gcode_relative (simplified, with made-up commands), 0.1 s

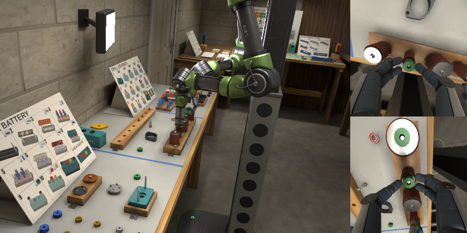R 243 -69 104, -2 -1 -100, -100 2 2, 26, tips 0 -22 145, 12 21 146, -12 21 146. L 240 91 104, -1 2 -100, 16 -99 -2, 26, tips 0 22 146, 12 -21 147, -12 -21 146. Base. Camera -20 1394 648, 20 -91 -36, -97 -24 8

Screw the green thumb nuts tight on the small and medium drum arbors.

T1 G91 G1 X0.0 Y0.0 Z0.0 A-0.2 B0.0 C6.7 S25.7
T1 M100 (thumb) 0.0 1.6 0.5
T1 M100 (index) 0.0 -2.1 0.5
T1 M100 (middle) 0.0 -1.6 0.5
T2 G91 G1 X-0.2 Y0.0 Z0.3 A-0.2 B0.0 C6.8 S24.6
T2 M100 (thumb) 0.0 -1.8 0.0
T2 M100 (index) 0.0 2.4 0.0
T2 M100 (middle) 0.0 2.2 0.0
